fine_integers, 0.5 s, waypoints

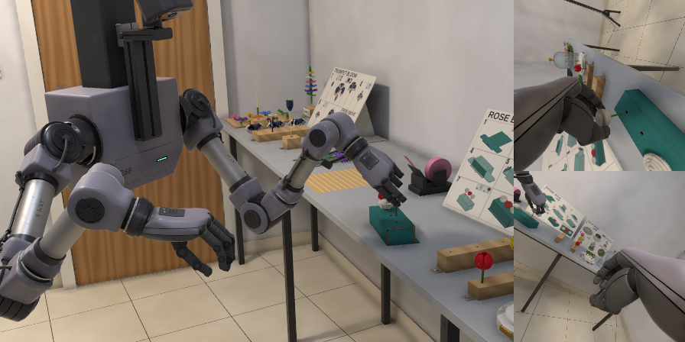R 560 -308 990, 32 28 -91, 69 59 42, 19, tips 15 30 124, 22 64 125, 5 64 126, -12 64 122, -32 65 109. L 601 326 915, 40 56 -73, -71 69 14, 25, tips 15 -26 124, 22 -66 126, 5 -66 125, -12 -42 58, -28 -39 52. Base. Camera 1181 -1003 1419, -58 77 -28, 81 59 -6
55977,-30786,98969,12154,26325,5865,1901,1461,2988,12413,2198,6410,12533,500,6369,12569,-1231,6421,12153,-3192,6545,10938,60073,32630,91516,-9006,22876,5300,2546,1453,-2557,12412,2213,-6578,12575,500,-6627,12549,-1169,-4240,5755,-2755,-3933,5215,0,0,0

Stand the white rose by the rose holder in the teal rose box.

55988,-30782,98975,12152,26324,5867,1902,1473,3011,12444,2195,6463,12542,500,6314,12520,-1280,6465,12149,-3188,6549,10936,60113,32836,89748,-9015,22882,5301,1020,1563,-3242,12231,2227,-6205,12443,500,-6426,12488,-1158,-4194,5782,-2743,-3939,5254,5,0,2
